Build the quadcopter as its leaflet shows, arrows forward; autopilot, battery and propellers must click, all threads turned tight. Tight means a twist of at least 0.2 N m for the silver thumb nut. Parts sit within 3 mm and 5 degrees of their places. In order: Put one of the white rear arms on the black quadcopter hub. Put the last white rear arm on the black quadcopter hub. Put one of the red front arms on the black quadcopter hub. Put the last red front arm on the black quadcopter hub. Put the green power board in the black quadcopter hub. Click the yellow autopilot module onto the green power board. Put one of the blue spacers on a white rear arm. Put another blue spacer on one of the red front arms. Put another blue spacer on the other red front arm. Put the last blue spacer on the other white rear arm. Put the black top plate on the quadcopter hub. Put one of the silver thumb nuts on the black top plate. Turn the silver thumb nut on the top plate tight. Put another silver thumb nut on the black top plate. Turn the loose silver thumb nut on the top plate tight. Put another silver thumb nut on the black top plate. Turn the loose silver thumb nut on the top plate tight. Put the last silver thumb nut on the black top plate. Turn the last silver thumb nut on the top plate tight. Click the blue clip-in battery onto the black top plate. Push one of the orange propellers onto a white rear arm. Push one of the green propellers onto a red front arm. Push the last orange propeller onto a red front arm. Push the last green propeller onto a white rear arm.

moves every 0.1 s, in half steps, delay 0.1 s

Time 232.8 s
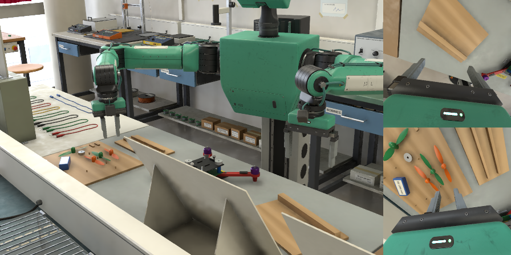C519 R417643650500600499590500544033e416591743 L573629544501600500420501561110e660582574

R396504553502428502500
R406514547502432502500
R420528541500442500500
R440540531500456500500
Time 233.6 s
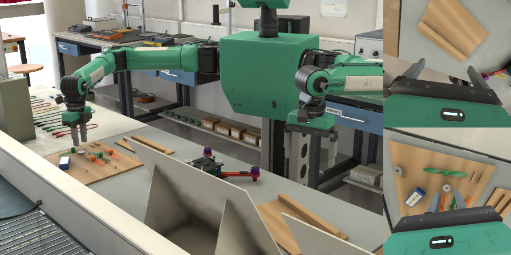C519 R390656663500600500545500589033e417595752 L573629544501600500420501561110e660583574

R502510502500500500500
hold
hold
R502498500
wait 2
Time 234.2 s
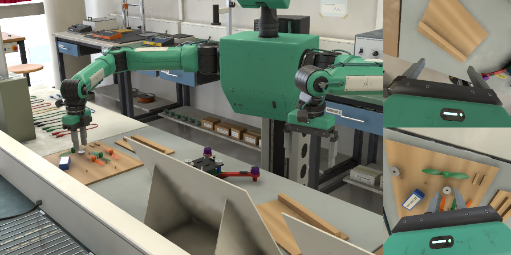C519 R390658663500600500545500589033e417596752 L573629544501600500420501561110e660582574

hold
R502498500
R504498500
hold
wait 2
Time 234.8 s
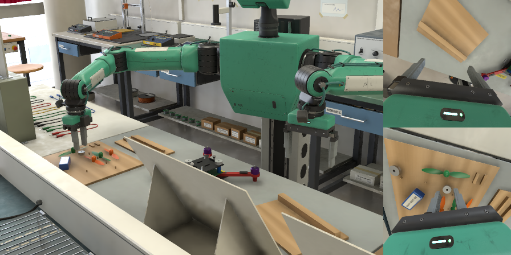C519 R390658663500600500545500589033e417596752 L573629544501600500420501561110e660582574

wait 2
R502504500
R502510500
R502520502
R502526502
R502520502
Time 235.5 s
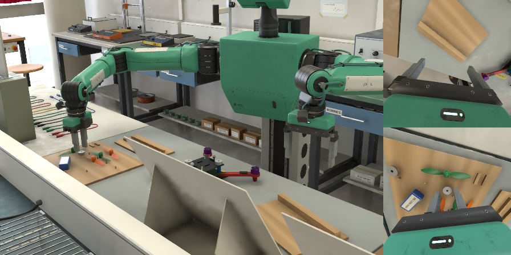C519 R390661663500600500545500589033e417597752 L573629544501600500420501561110e660582574

R500510502
hold
R502500502500500500466
hold
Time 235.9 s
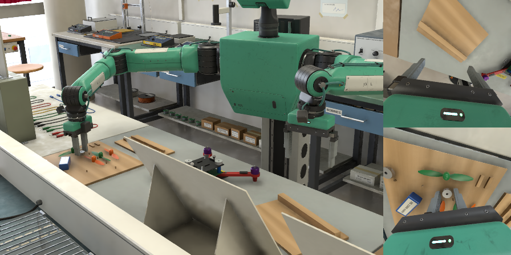C519 R390664663500600500545500589029e417598752 L573629544501600500420501561110e660582574

hold
hold
hold
R502494500
R502488500
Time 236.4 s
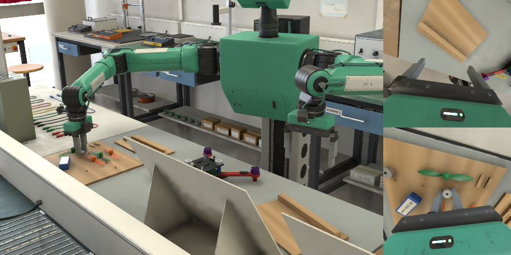C519 R390664663500600500545500589023e417598751 L573629544501600500420501561110e660582574

R504474500
R508458500500496500500
R520442494500488500500
R536434486500478500500
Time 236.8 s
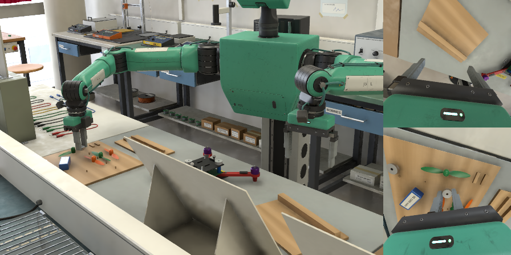C519 R392655662500600500541500591023e417596752 L573629544501600500420501561110e660582574

R560432477500462500500
R578436469500450500500
R594448463500440500500e496482464
R606464459500432500500e498482458
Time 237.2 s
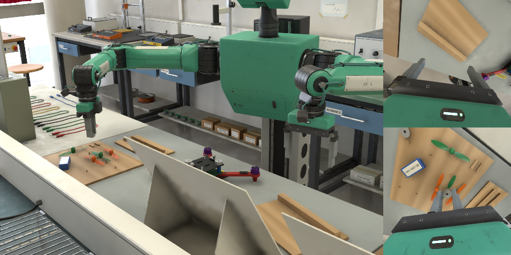C519 R408642655499600500506500600023e416592748 L573629544501600500420501561110e660582574

R612480457500428500500e498486448
R612492457500428498500 Le496502498
R612494455500428498500
R612500457500428498500
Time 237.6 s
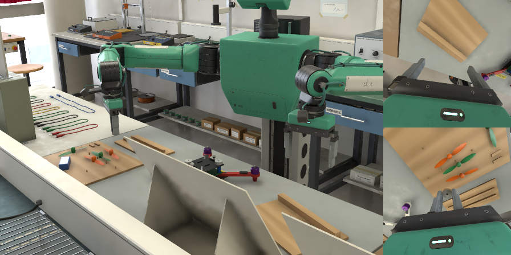C519 R435640644499600500447500585023e416588736 L573629544501600500420501561110e660582574

R612502457500430500500
R612498455500430500500
R612498457500428498500
R612498457500428498500
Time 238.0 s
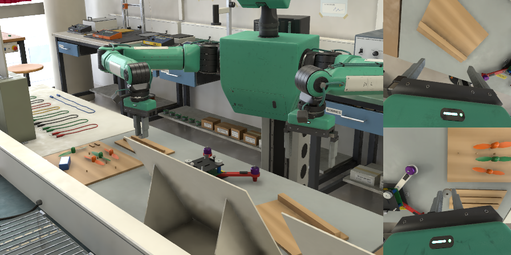C519 R459640633500600500411500545023e417589718 L573629544501600500420501561110e660582574

R610498457500428500500
R610498457500428500500
R610498457498428498500e537496404
R608498459498430498500
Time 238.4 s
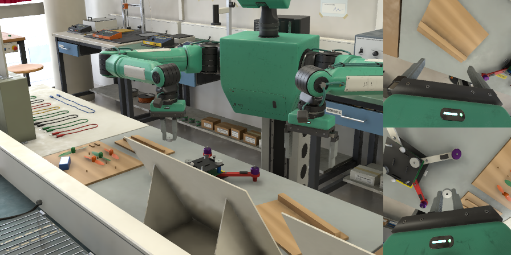C519 R481640624500600500400500498023e424588697 L573629544501600500420501561110e660582574

R600498463500436500500
R588500467500444500500
R566506475498456500500
R546514484498470500500
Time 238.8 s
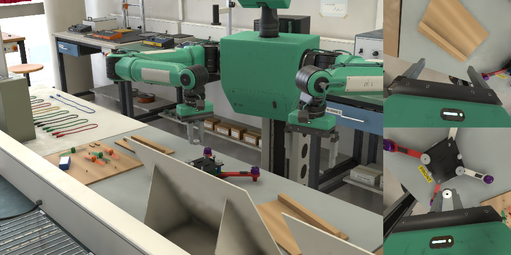C519 R501641615499600500411499454023e433589680 L573629544501600500420501561110e660582574

R526524492500484498500
R512528498500492498500
R502522502
R500512502
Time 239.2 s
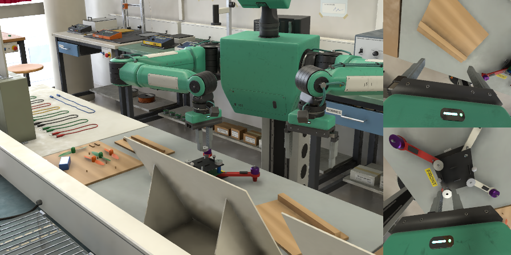C519 R503646614500600500414500449023e435592677 L573629544501600500420501561110e660582574

hold
hold
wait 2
R498498504
R498498506
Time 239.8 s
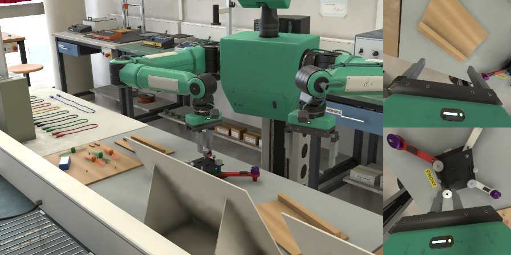C519 R503647614500600500414500449023e435592677 L573629544501600500420501561110e660582574

hold
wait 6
R498500502
R498504502
R500508502
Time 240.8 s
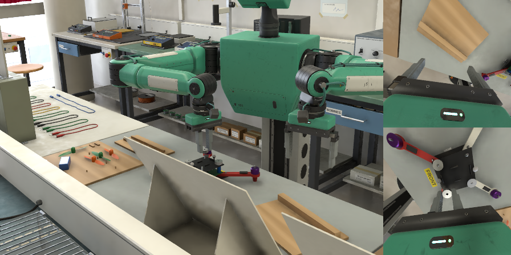C519 R503647615500600500414500449023e435593677 L573629544501600500420501561110e660582574

R500510502
R500512502
R500512504
R500510504
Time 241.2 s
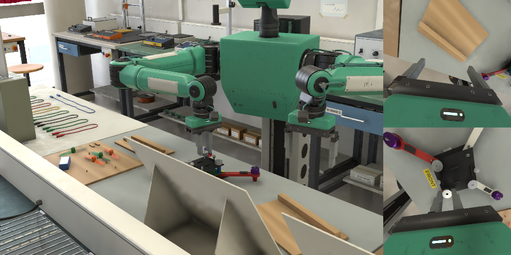C519 R503649614500600500414500449023e435594677 L573629544501600500420501561110e660582574

R498506502
R498502502
hold
hold
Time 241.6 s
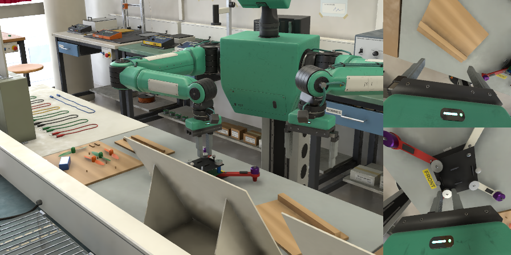C519 R503651615500600500414500449023e435595677 L573629544501600500420501561110e660582574

R500500502500548500504
R500500502500596500500
R500500502500614500500e500498498
R500500502500616500500
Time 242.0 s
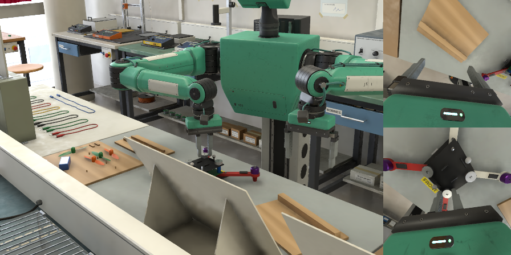C519 R503651615500600500401500515023e435594677 L573629544501600500420501561110e660582574

R500500502500616500500
R498500502500614500500
R498500502500614500500
R498500502500616500500e498500500
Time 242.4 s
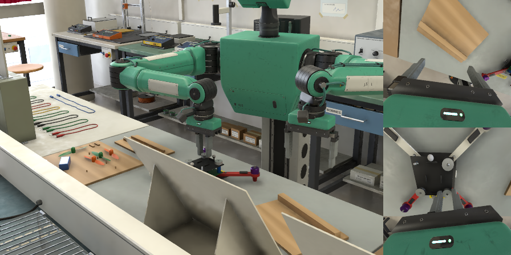C519 R503651615500600500438500579023e435595677 L573629544501600500420501561110e660582574

R500500502500616500500
R500500502500616500500
R500500502500614500500
R498500502500614500500
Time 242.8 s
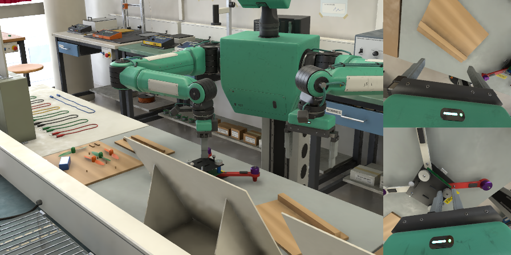C519 R503651615500600500521500598023e435595677 L573629544501600500420501561110e660582574

R500500504500616500500e500500498
R500500504500616500500
R500500502500614500500
R500500502500614500500
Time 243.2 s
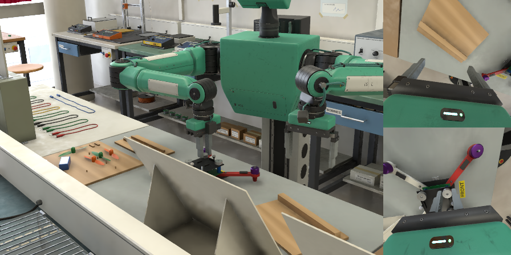C519 R503651615500600500588500547023e435595677 L573629544501600500420501561110e660582574

R500500502500616500500
R500500502500616500500e500498498
R500500502500616500500
R500500502500614500500
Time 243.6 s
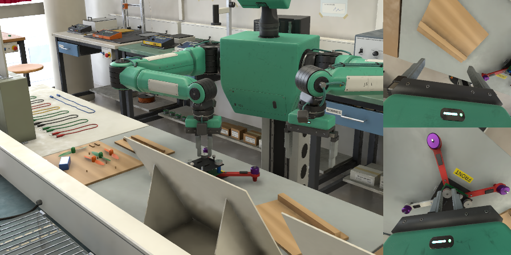C519 R503651615500600500592500462023e435595677 L573629544501600500420501561110e660582574

R500500502500614500500
R500500502500616500500
R500500502500616500500
R500500502500616500500
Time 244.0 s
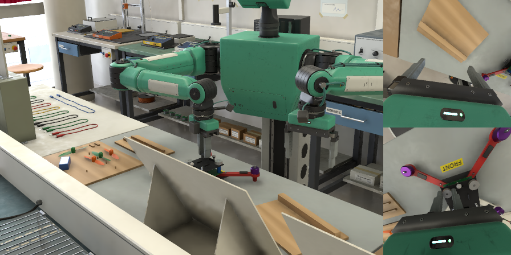C519 R503651615500600500530500405023e435595677 L573629544501600500420501561110e660582574

R500500502500614500500e500496498
R500500502500606500500
R500500502500566500500
R500500502500524500500
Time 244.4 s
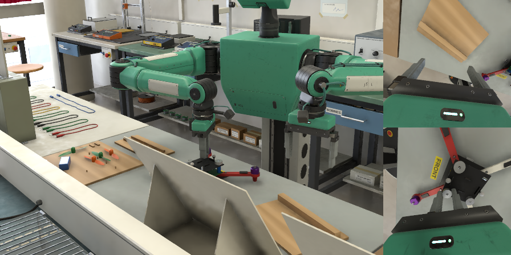C519 R503651615500600500461500408023e435595677 L573629544501600500420501561110e660582574

hold
hold
R500500502500500500510
R500500502500500500507
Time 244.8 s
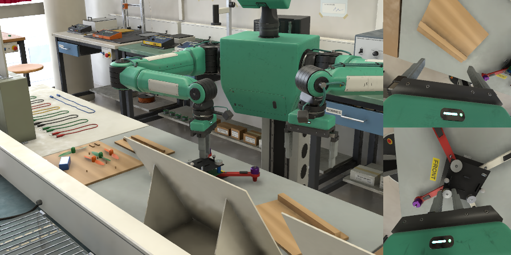C519 R503651614500600500458500409033e435595677 L573629544501600500420501561110e660582574

R500498504500492500500
R498492504500450500500
R498486504500406500500
R498484502500386500500
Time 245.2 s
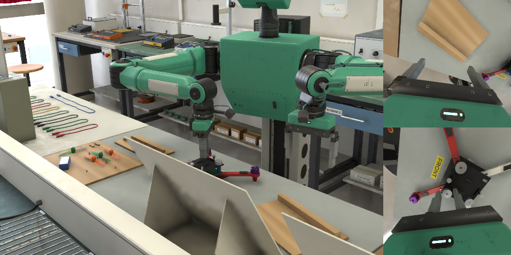C519 R503649615500600500505500400030e435594677 L573629544501600500420501561110e660582574

R500484502500384500500
R500490502500384500500
R500496502498382500500
R500498502498382500500
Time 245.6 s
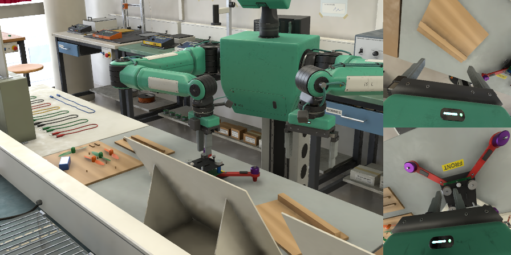C519 R503648614499600500574500432030e435594677 L573629544501600500420501561110e660582574

R500498504500382500500
R500498504500382500500e498496502
R500498502500384500500
R500498502500384500500
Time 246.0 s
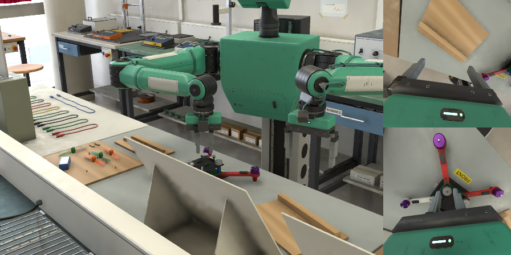C519 R503648615499600500599501515030e435593677 L573629544501600500420501561110e660582574

R500498504500382500500
R498498504500382500500
R498498502500384500500
R500498502500384500500
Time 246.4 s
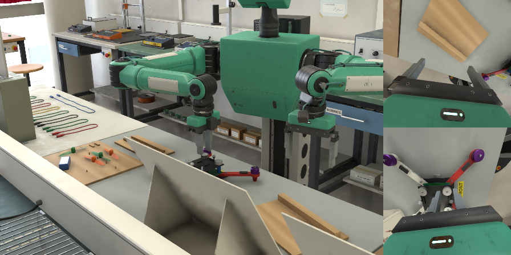C519 R503648615499600500551500586030e435594677 L573629544501600500420501561110e660582574

R500498502500382500500
R500498504500382500500
R500498504500384500500
R500498502500384500500
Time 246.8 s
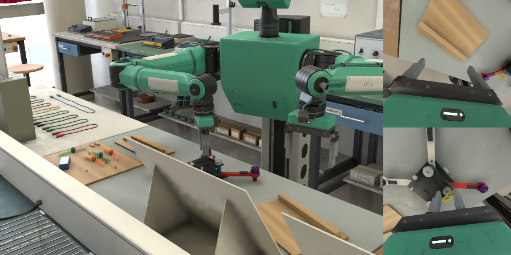C519 R503647615500600500455500589030e435595677 L573629544501600500420501561110e660582574

R500498502500382500500e502498496
R500500502500382500500
R500500504500382500500
R498504504500382500500
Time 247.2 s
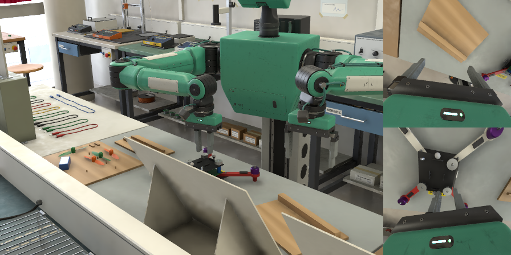C519 R503648615500600500402500521030e435595677 L573629544501600500420501561110e660582574

R498508502500384500500
R500512502500384500500
R500512502500390500500
R500508502500432502500
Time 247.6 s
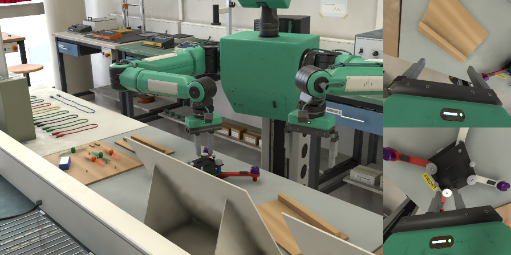C519 R503650615500600500414500448030e435596677 L573629544501600500420501561110e660582574

R500502504498476500500
R500498504
R498498502500500500500
R500498502
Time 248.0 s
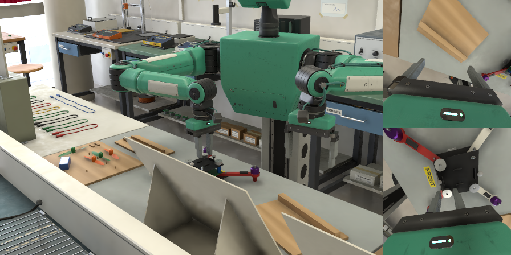C519 R503651615500600500420500439030e435597677 L573629544501600500420501561110e660582574

R500498502500510500488
R500498504500550500500e500492498
R500498504500594500500
R500498502500614500500
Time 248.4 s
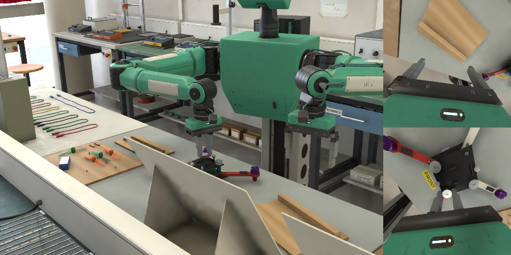C519 R503651615500600500404500472023e435596677 L573629544501600500420501561110e660583574

R500498502500616500500
R498498504500618500493
R498498504500618500500
R500498504500618500500
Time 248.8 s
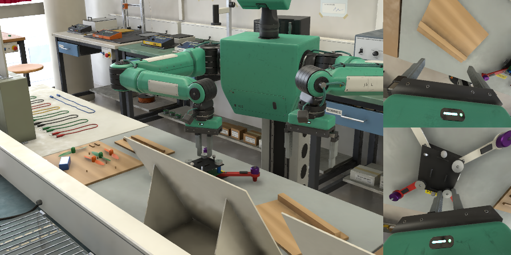C519 R503651615500600500418500557023e435596677 L573629544501600500420501561110e660583574

R500498502500618500504
R500498502500616500500
R500498502500616500500
R500498502500618500500
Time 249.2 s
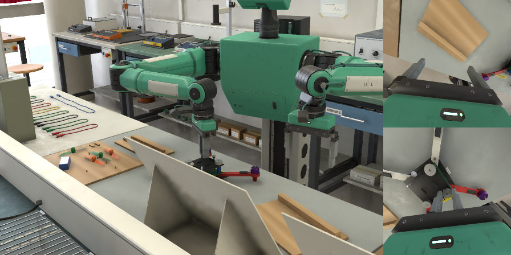C519 R503651615500600500492500600023e435597677 L573629544501600500420501561110e660583574

R500498502500618500500
R498500502500618500500
R498500502500618500500
R500500502500618500500
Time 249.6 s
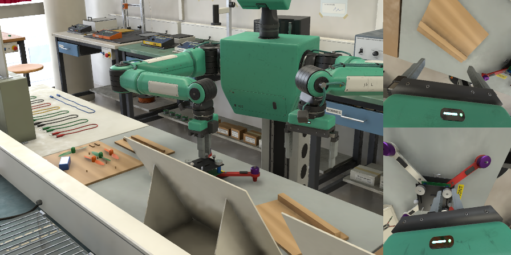C519 R503651615500600500580500560023e435598677 L573629544501600500420501561110e660583574

R500500502500618500500e502500498
R500500502500616500500
R498498502500616500500
R498498502500618500500
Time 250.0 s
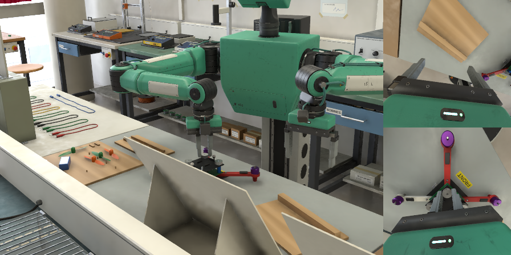C519 R503651615500600500599500487023e435598677 L573629544501600500420501561110e660582574

R498498502500618500500
R500500502498618500500
R500500502498618500500e502500498
R500498502500616500500
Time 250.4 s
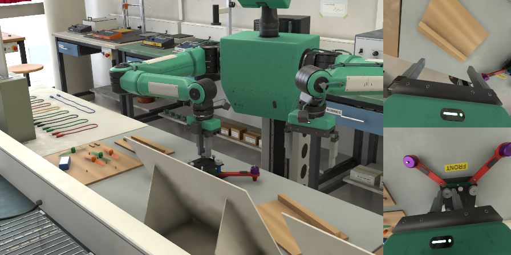C519 R503651615500600500542500409023e435599677 L573629544501600500420501561110e660582574

R500498502500616500500
R500498502500618500500
R500498502500610500500
R500498502500568500500
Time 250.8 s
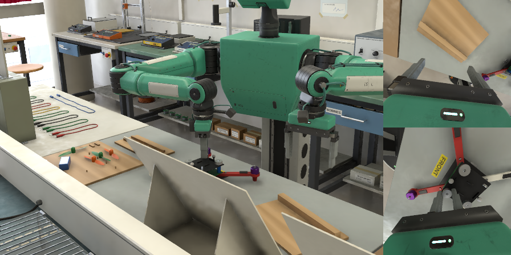C519 R503651615500600500468500405023e435600677 L573629544501600500420501561110e660582574

R500498504500524500500
hold
hold
R500498502500500500510
R500498502500500500507
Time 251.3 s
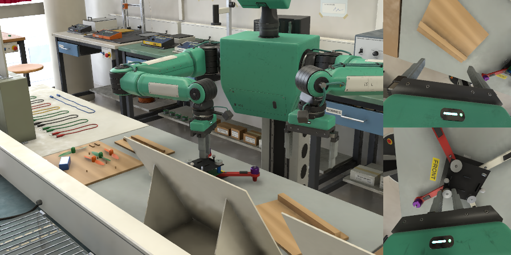C519 R503651615500600500458500409023e435600677 L573629544501600500420501561110e660582574

hold
hold
R498498504500492500500
R498492504500450500500
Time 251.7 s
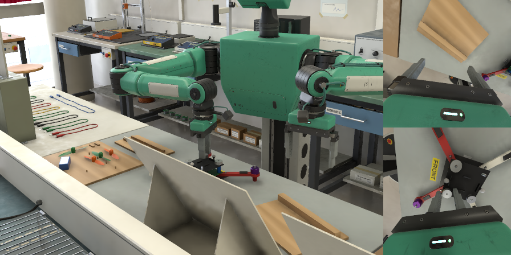C519 R503651614500600500459500409030e435600677 L573629544501600500420501561110e660582574

R500486502500406500500
R500484502500386500500
R500484504500384500500
R500490504500384500500e502488498
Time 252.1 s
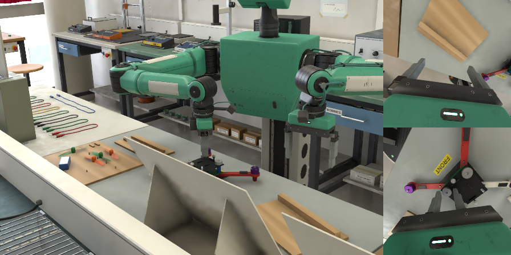C519 R503648615500600500527500404030e435598677 L573629544501600500420501561110e660582574

R500496502500382500500
R500500502500382500500
R500500504500382500500
R498496502498382498500
